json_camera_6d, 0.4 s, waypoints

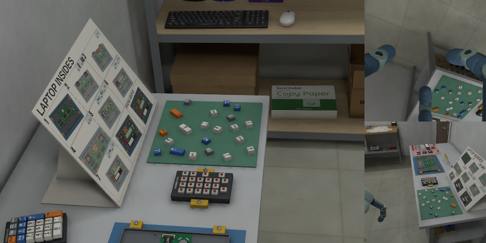R 399 -370 1590, 9 81 58, -30 58 -76, 66, tips 0 -48 147, 32 19 147, -32 19 147. Base. Camera 960, -8 -80 -59
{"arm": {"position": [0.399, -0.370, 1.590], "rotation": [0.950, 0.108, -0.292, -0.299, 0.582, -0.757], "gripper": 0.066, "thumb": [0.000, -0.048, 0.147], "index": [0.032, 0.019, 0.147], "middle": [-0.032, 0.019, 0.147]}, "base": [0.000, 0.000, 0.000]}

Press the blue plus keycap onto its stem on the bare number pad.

{"arm": {"position": [0.400, -0.371, 1.591], "rotation": [0.950, 0.108, -0.292, -0.299, 0.581, -0.757], "gripper": 0.032, "thumb": [0.000, -0.028, 0.147], "index": [0.019, 0.011, 0.147], "middle": [-0.019, 0.011, 0.147]}, "base": [0.000, 0.000, 0.000]}
